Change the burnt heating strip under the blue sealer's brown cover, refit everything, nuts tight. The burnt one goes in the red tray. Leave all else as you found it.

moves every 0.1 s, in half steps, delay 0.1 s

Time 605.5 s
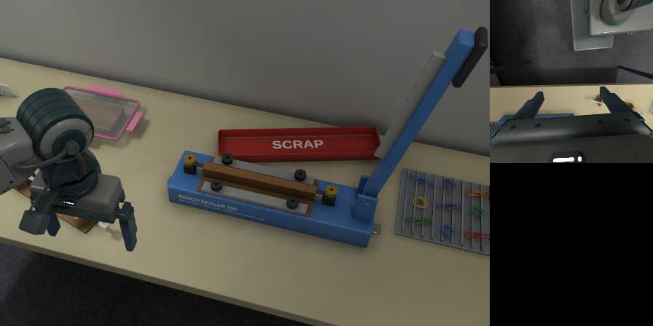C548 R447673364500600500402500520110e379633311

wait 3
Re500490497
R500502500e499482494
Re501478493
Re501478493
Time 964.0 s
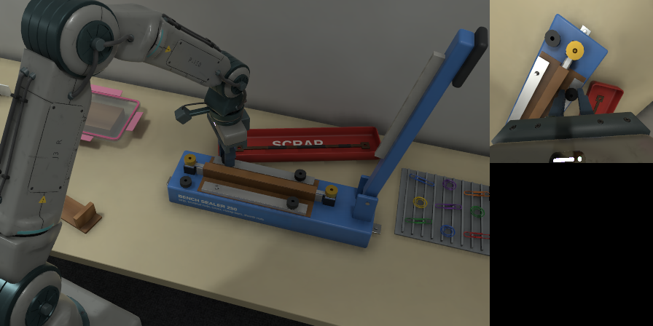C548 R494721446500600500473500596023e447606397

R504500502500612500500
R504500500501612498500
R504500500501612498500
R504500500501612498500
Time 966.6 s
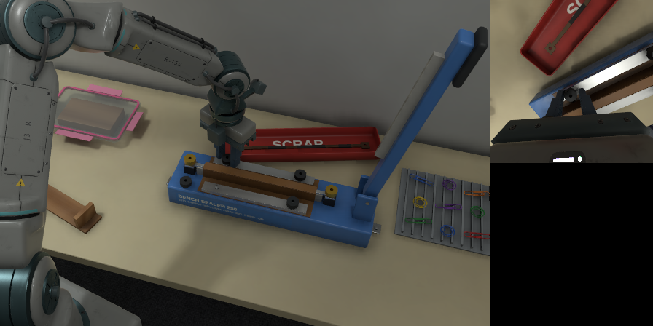C548 R495721446500600500577500437030e428615414

R500470500
R498458499500484500500
R495458497500460500500
R492468494500434500500
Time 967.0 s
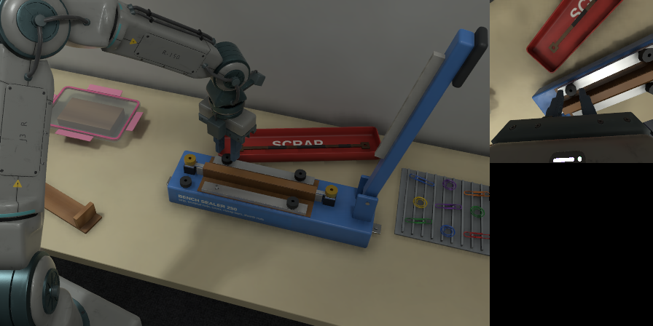C548 R495715446500600500582500443030e427613412

R488484492500408500500
R488496492498392499500
R486500491498388499500
R486500491500386500500
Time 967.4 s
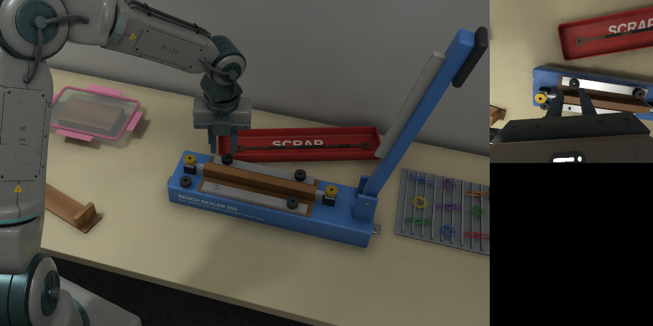C548 R492712444500600500600500508030e429607405

R487500490500386500500
R487500490500388500500
R486500491500388500500
R486500491500386500500
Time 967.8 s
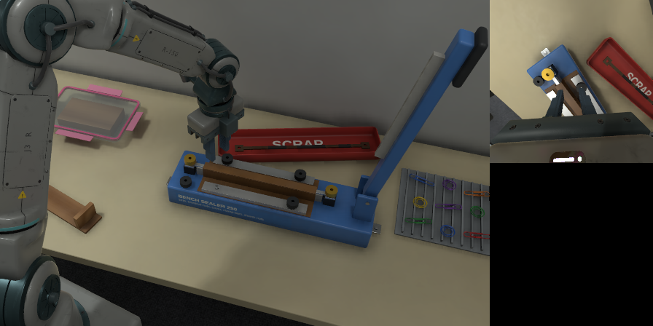C548 R489712442500600500561500579030e433602397

R486500491498386499500
R486500491498388499500
R486500491498388499500
R487500490500386500500
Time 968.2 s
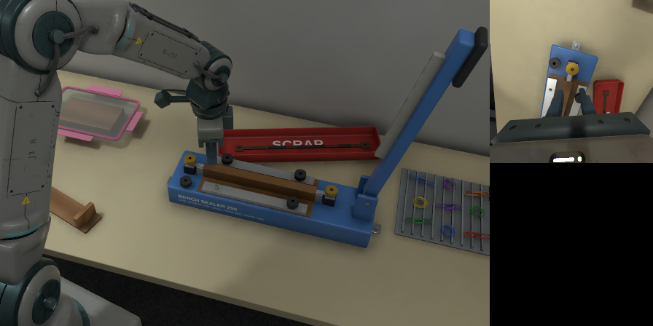C548 R486712440500600500482500598030e437599391

R487500490500386500500
R487502490498388499500
R486500491498388499500
R486500491497386501500
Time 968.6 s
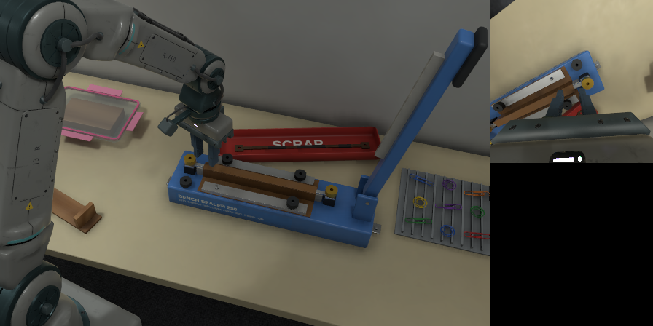C548 R484712439501600500415500553030e440597386

R486500491497386501500
R488500492500388500500
R486500491500388500500
R487500490500386500500
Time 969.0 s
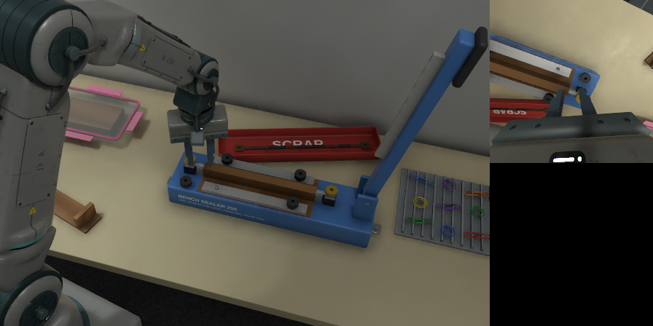C548 R481712437500600500404500473030e443596381

R486502491498386499500
R486500491498388499500
R486500491498388499500
R487500490500386500500
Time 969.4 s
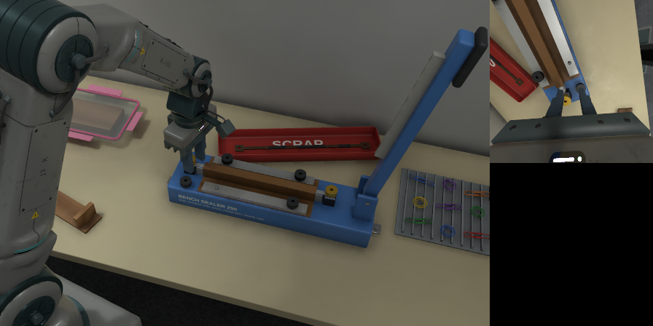C548 R478712435500600500455500411030e445595377

R487500490500386500500
R487500490498388499500
R486502491498388499500
R488502492497400501500
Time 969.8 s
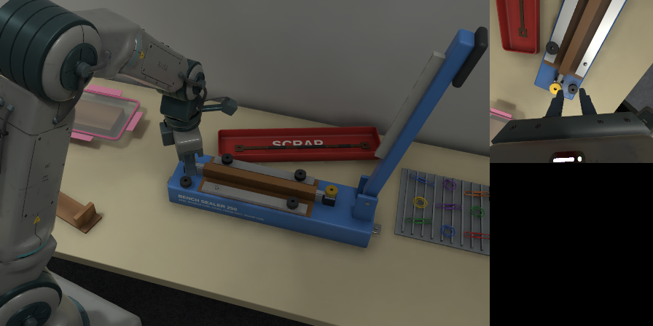C548 R475712433501600500536500407030e447594373

R490500493499422502500
R495500497500450500500
R498500499500478500500
hold
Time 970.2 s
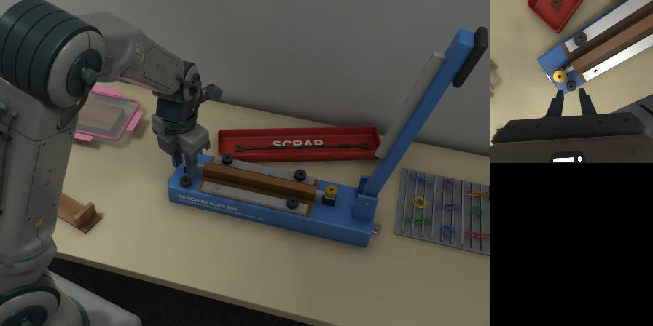C548 R473712432500600500576500435030e449594371

R500500500500500500500
hold
R500504500500500500504
R498514499
R498526499
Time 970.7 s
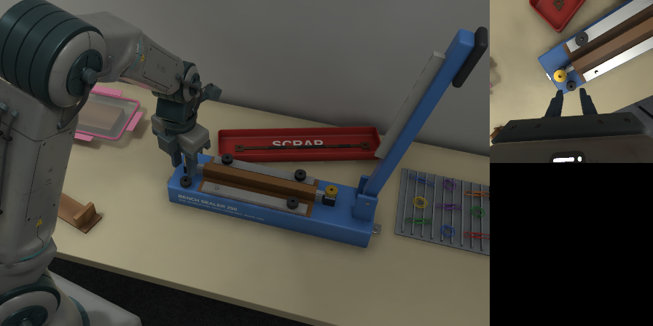C548 R473713432500600500577500436034e449594371

R498536499e510510520
R500538500e511512523
R500534500
R500524500
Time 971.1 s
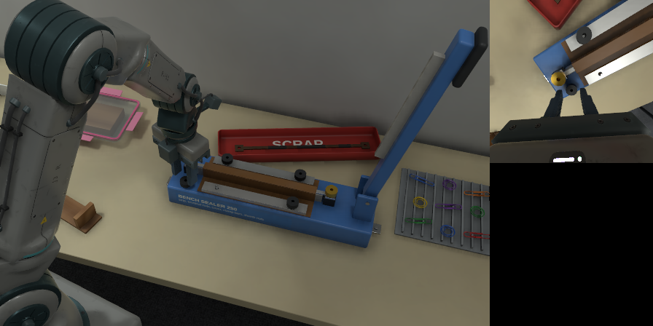C548 R473720432500600500577500436034e452596375

R500516500
R500508500
hold
hold
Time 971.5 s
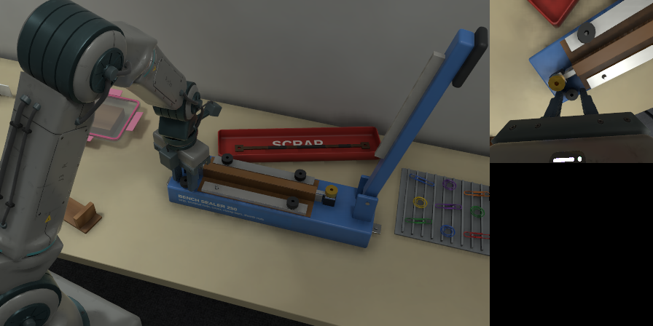C548 R473723432500600500577500436034e454598377

R500500500500500500466
hold
hold
hold
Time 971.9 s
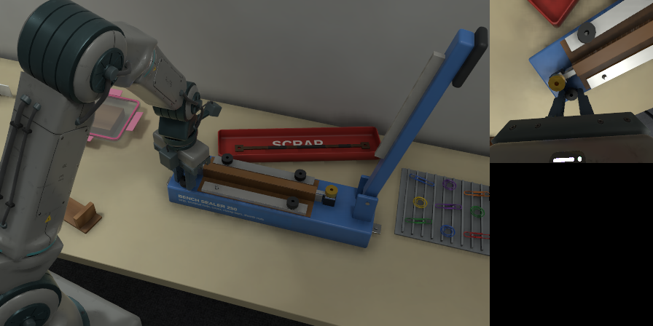C548 R473723432500600500577500436023e454598377

R500498500
R500486500
R503472499
R511456496500496500500
R523452493500494500500
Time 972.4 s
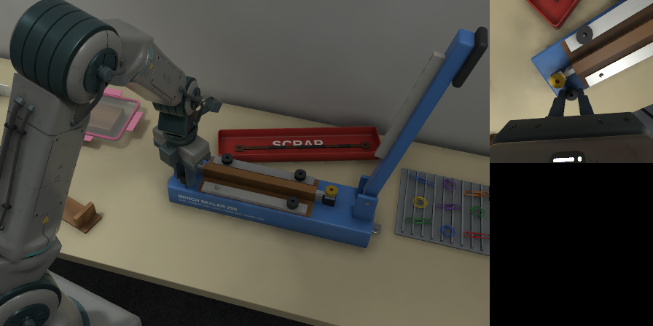C548 R473719431500600500577500436023e452597375

R550464488500488500500
R570482482499484502500e535506477
R567494483499484502500e546512477
R550500488500488500500e540512481
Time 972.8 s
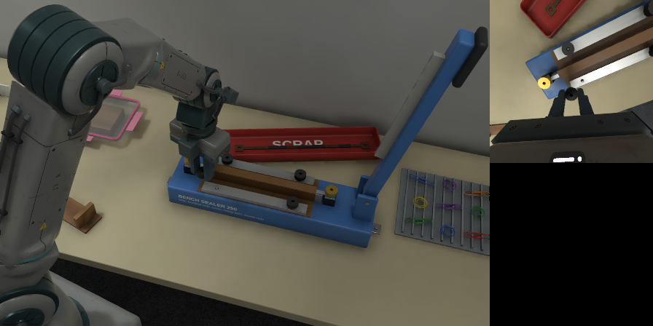C548 R485713429499600500582500443023e454595370

R523500493e521506488
R507500499
hold
hold
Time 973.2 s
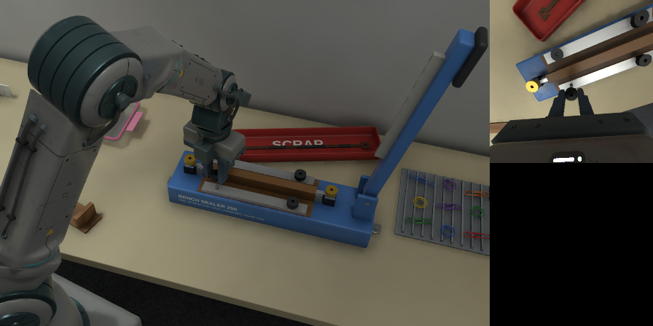C548 R489713427500600500585500447023e459597367

R502510501
R502518501e516508503
R501522503e522512501
R500520500e522512501
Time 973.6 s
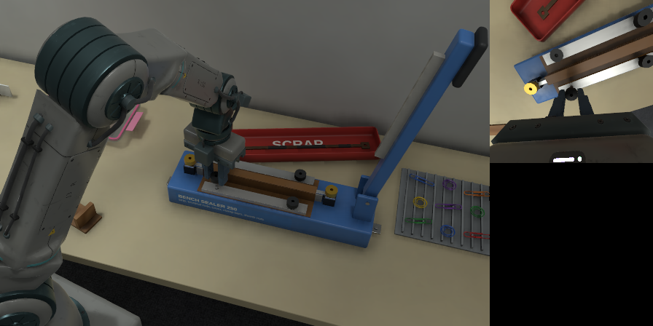C548 R489715428500600500585500447023e461598368

R500518500e519510502
R500518500e517508501
R500516500e516510499
R500510500e512508497
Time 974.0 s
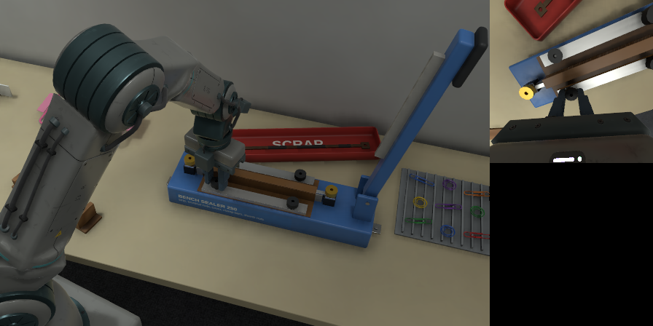C548 R490719428500600500585500447023e465600368

R500506500e509504500
Re504502502
hold
hold
R499502502500544500500
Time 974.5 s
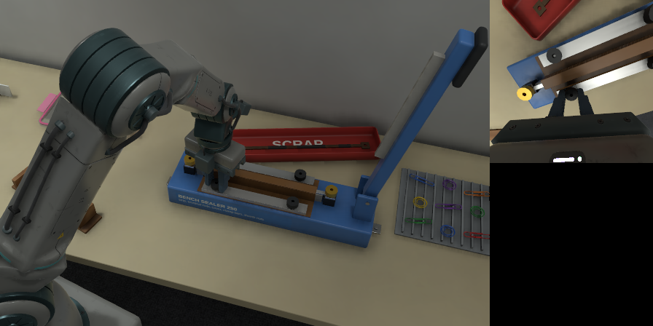C548 R490720428500600500585500447023e467601367

R499502502500590500500
R500502500501612498500
R500502500501614498500
R500502500502614501500
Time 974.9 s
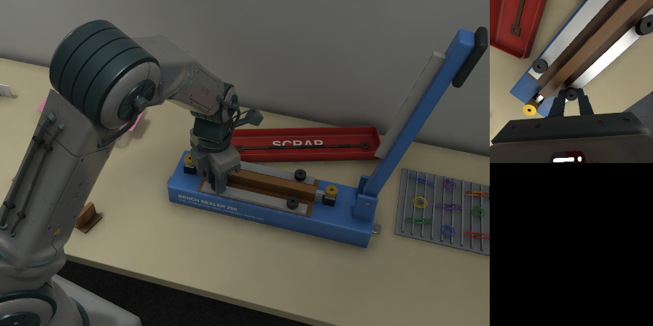C548 R489720428500600500547500412023e463600370

R500502500502614501500
R500502500502614501500
R500502500501614498500
R501502498501612498500
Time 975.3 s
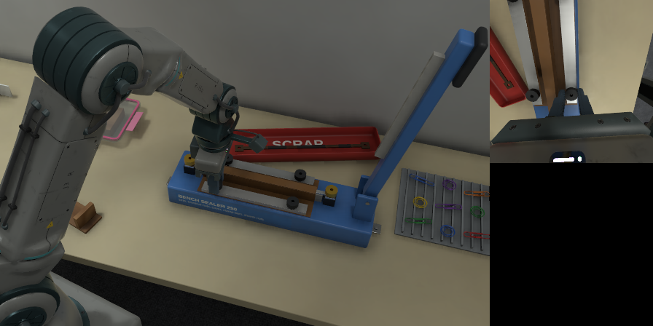C548 R489720428500600500477500403023e458598374

R501502498502612501500
R501502498502614501500
R501502498501614498500
R501502498500614500500
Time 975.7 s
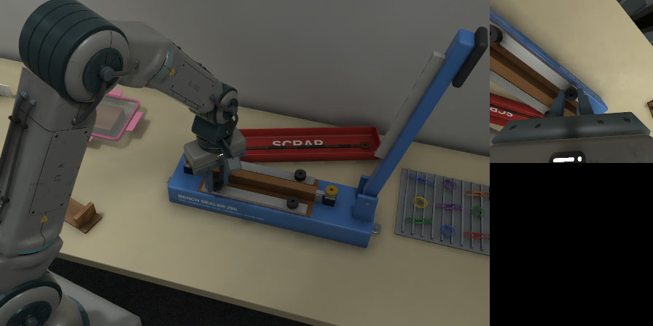C548 R490720428500600500408500460023e453598378

R501502498502614501500
R501500498500614500500
R501500498500614500500
R499500497502612501500
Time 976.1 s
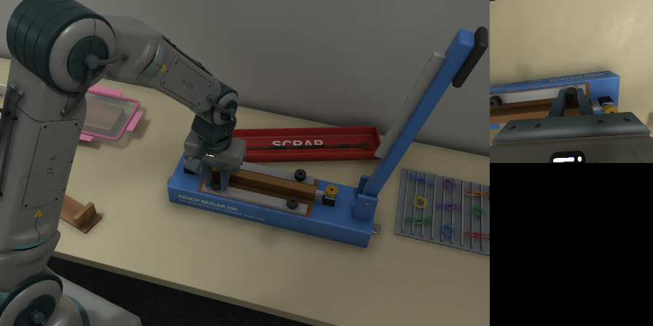C548 R490721428500600500409500540023e449598382

R499500497502612501500
R499500497502612501500
R499500497502612501500
R499502497502612501500
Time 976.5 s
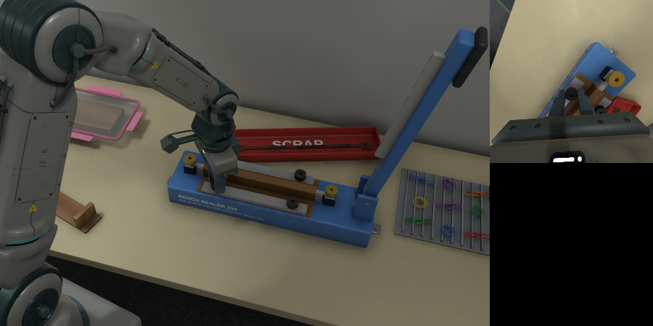C548 R490721428500600500468500595023e444598386

R501502498502614501500
R501502498502614501500
R501502498502612501500
R501502498502612501500
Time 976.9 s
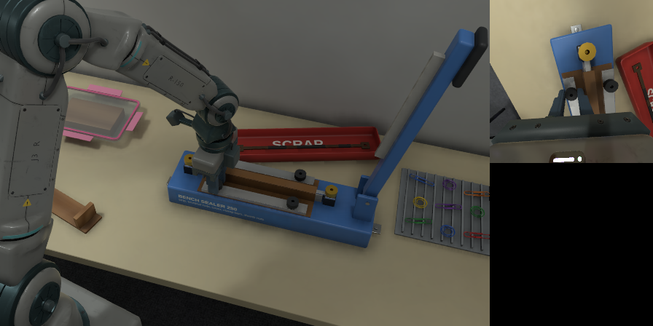C548 R490721428500600500548500588023e440599390

R501502498500612500500
R501502498500612500500
R501502498500612500500
R501502498500612500500
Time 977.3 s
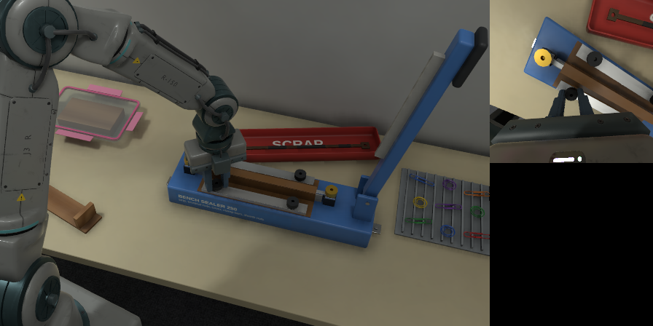C548 R490721428500600500597500525023e434601395

R501502498502614501500e466518535
R501502498502614501500
R501502498500604500500
R503502499499566502500
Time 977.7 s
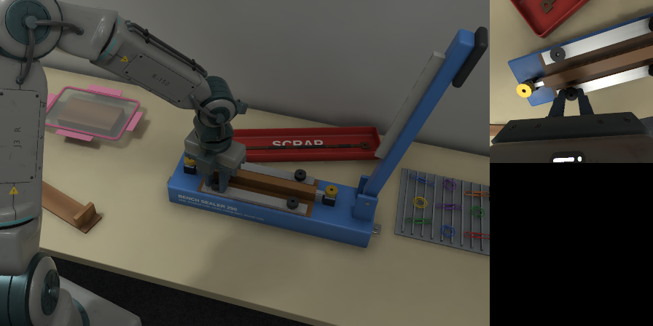C548 R490721428500600500584500445023e428604402

R503502499499526502500
hold
hold
R503502499500498500510
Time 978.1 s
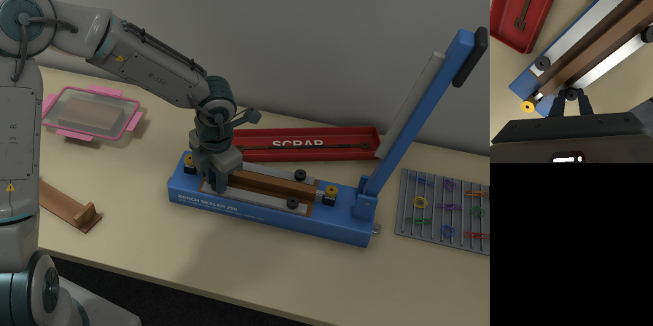C548 R490721428500600500564500423023e425606405

R503502499500498500507
hold
hold
R498500499500492500500
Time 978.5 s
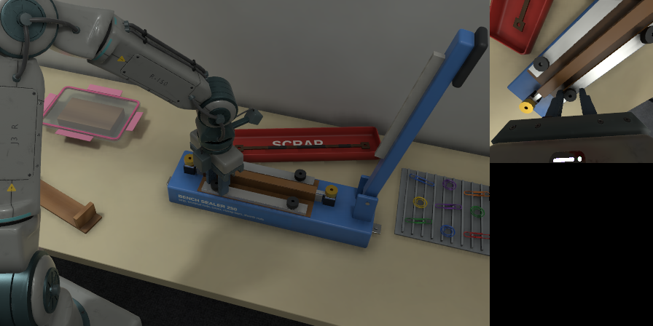C548 R490721427500600500564500423030e426606405

R498500499500454500500
R500498500500414500500
R502498501501392498500
R500500500501388498500
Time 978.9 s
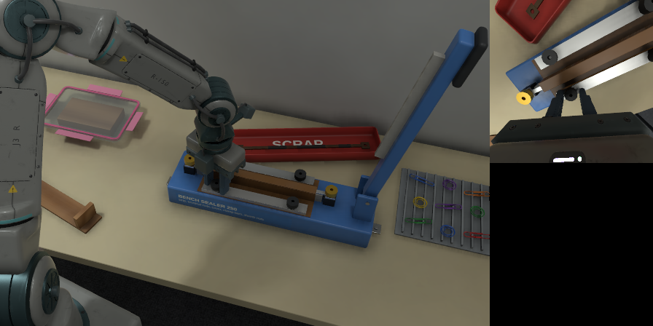C548 R490721427500600500585500447030e428604402

R500500500498388499500
R500498500498388499500
R500498500500388500500
R500500500500388500500
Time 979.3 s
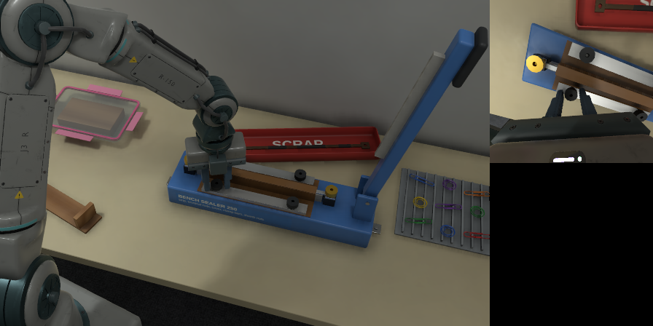C548 R490721428500600500596500527030e434601396

R501500498500388500500
R500500500500388500500
R500498500500388500500
R500500500498388499500
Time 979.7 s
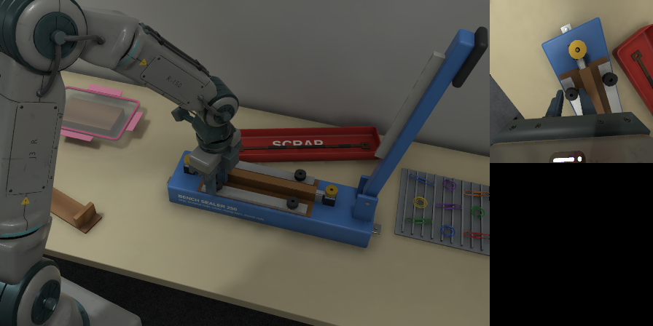C548 R490721427500600500545500589030e439599390

R500500500498388499500
R500500500500388500500
R500500500500388500500
R501500498498388499500
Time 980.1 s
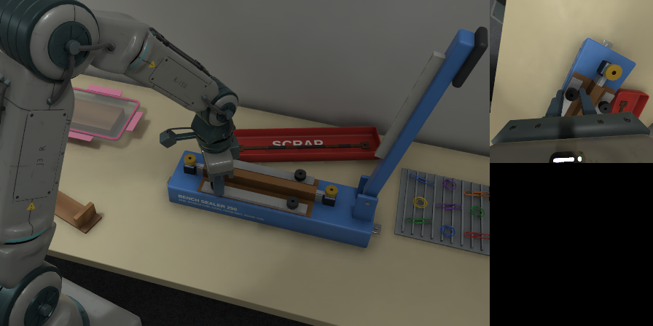C548 R490721428500600500465500594030e444598386

R500500500498388499500
R500500500498388499500
R500500500500388500500
R500500500500388500500
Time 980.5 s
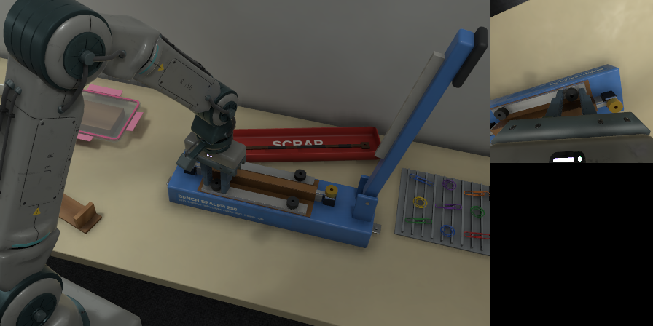C548 R490721428500600500407500538030e449598382

R500498500498388499500
R500500500498390499500
R498500499498390499500
R501500498497388501500
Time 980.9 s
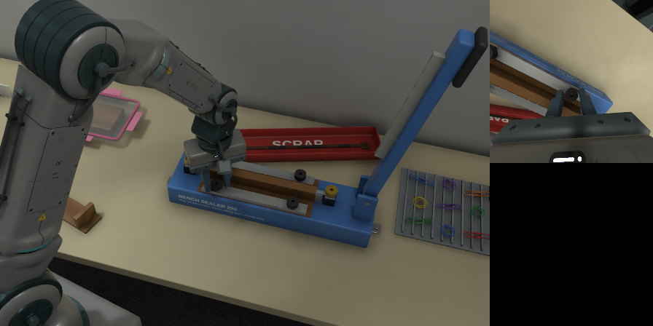C548 R490721428500600500409500458030e453598378

R500500500497388501500
R500500500500388500500
R500500500500388500500
R500500500500388500500
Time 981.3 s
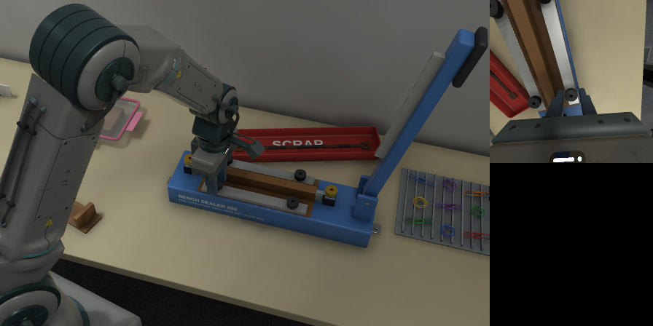C548 R490721428500600500469500405030e458598374

R500502500498388499500
R498500499498388499500
R498500499497388501500
R500500500499396502500
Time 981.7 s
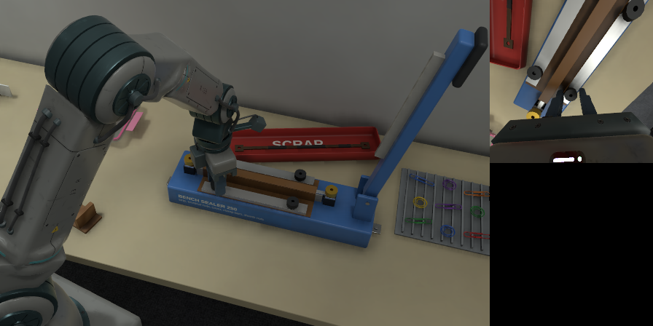C548 R490720428501600500549500413030e463599370

R502500501500434500500e527510479
R500500500500476500500
R500500500500496500500
R500500500
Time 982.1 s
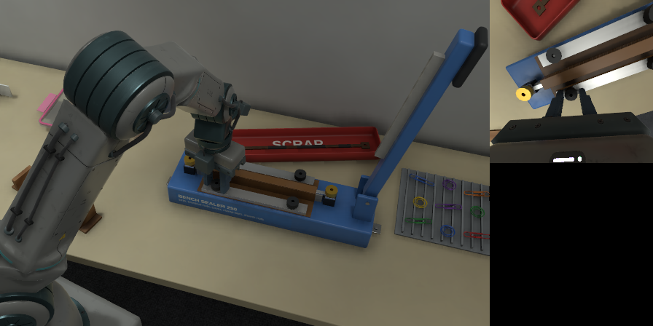C548 R490720427500600500585500447030e468601366

R500500500500500500470
hold
hold
hold
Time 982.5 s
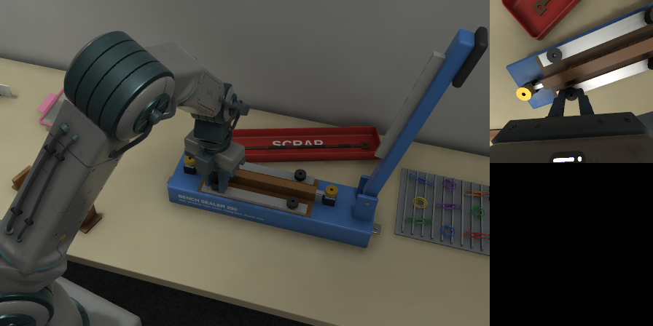C548 R489720428500600500585500447024e468601366

R501500498500508500500
R501500498500546500500
R501500498502588501500
R501500498502610501500
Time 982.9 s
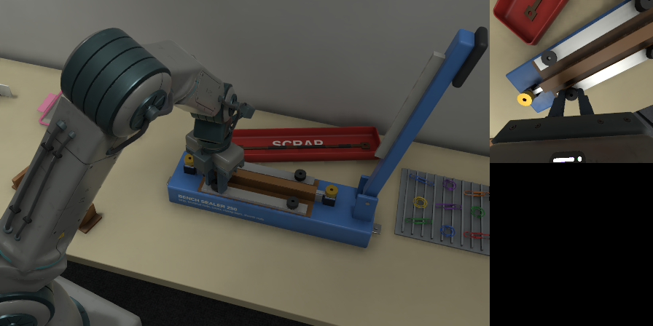C548 R489720428500600500572500430024e467601367

R501500498502614501500
R503500499500614500500
R503500499501614498500
R503500499501614498500
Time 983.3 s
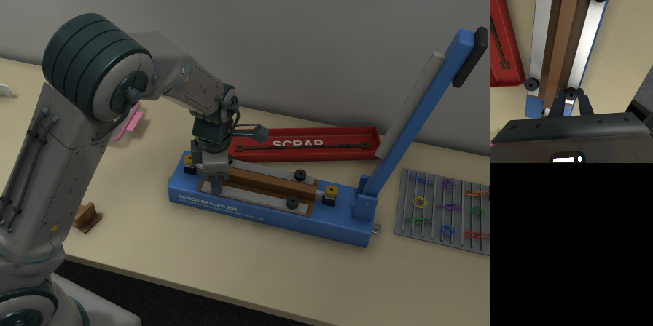C548 R489721428500600500497500400024e462599372

R501498498503614499500
R502498496503614499500
R502498496503612499500
R502498496500612500500
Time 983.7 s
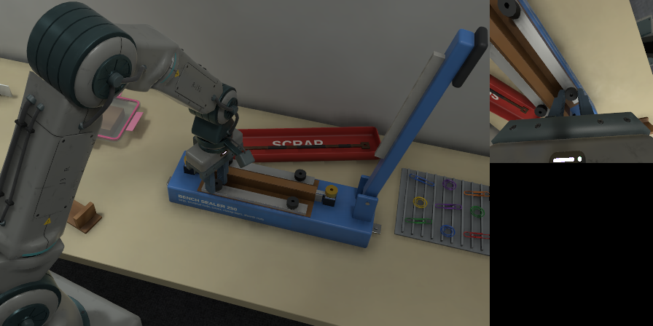C548 R489721428500600500425500434024e456598376

R502498496500614500500
R502498496500614500500
R502498496500614500500
R502498496500614500500
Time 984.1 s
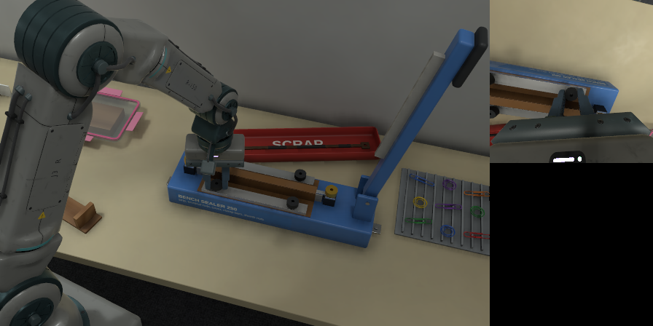C548 R490721428500600500401500510024e452598380

R500498496502614501500
R500498496502614501500
R500498496500614500500
R499498497500614500500
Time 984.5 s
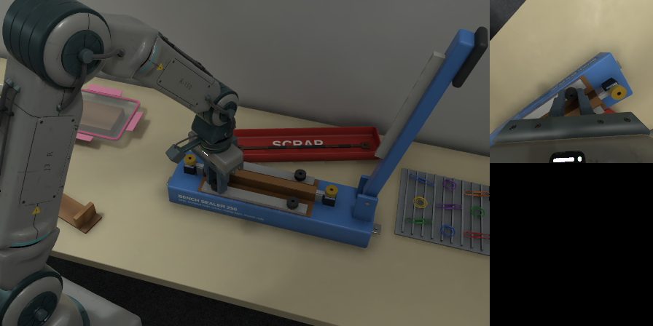C548 R490721428500600500440500580024e447598383

R499498497502614501500
R499498497502614501500
R499498497502614501500
R499498497502612501500
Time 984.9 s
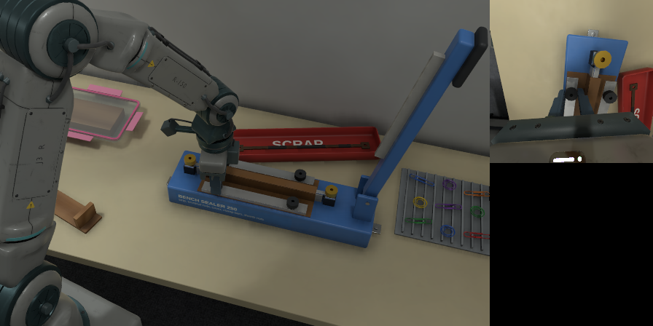C548 R490721428500600500519500598024e443598388

R499498497502612501500
R499498497502614501500
R500498500502614501500
R500498500500614500500
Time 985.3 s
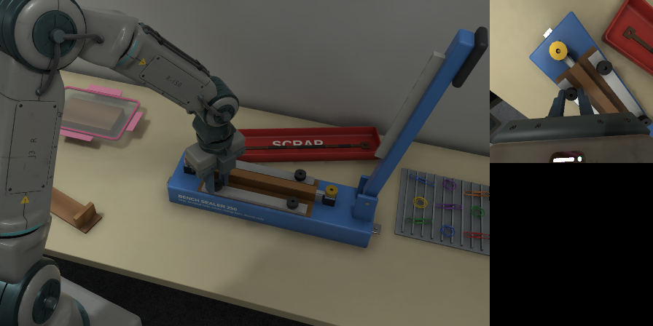C548 R490721427500600500579500562024e438600392

R500498500500612500500
R500500500500612500500
R500500500500612500500e465516532
R500500500500612500500
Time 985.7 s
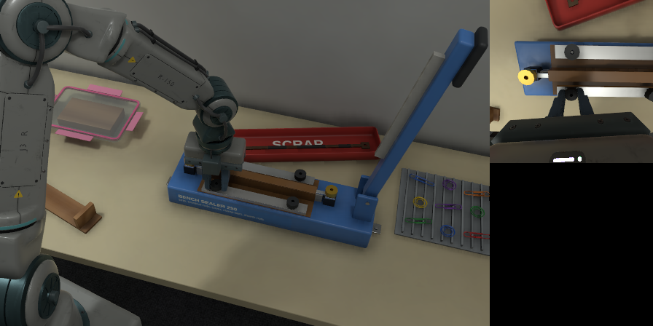C548 R490721427500600500596500473024e432602397

R502500501500604500500
R503498499500566500500
R503498499500526500500
hold
